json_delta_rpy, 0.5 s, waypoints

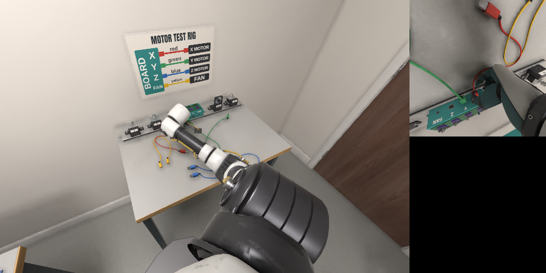R 496 -585 38, 35 -83 -43, 31 53 -79, 13, tips 15 27 124, 15 67 125, 6 43 74, -10 40 66, -22 39 59. Base. Head -58 45. Camera 51 -74 632, 35 -60 -72, -85 -53 3

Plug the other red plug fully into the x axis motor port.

{"arm": {"position": {"x": -31.2, "y": 78.2, "z": 64.7}, "rotation": {"roll": 6.2, "pitch": -3.4, "yaw": 0.0}, "thumb": {"thumb_x": 0.3, "thumb_y": 0.4, "thumb_z": 0.0}, "index": {"index_x": -0.2, "index_y": -0.7, "index_z": -0.2}, "middle": {"middle_x": -0.1, "middle_y": 0.4, "middle_z": 0.3}, "ring": {"ring_x": -0.1, "ring_y": 0.0, "ring_z": 0.2}, "little": {"little_x": 0.6, "little_y": -0.1, "little_z": -0.2}}, "head": {"pan": 0.1, "tilt": 0.0}}
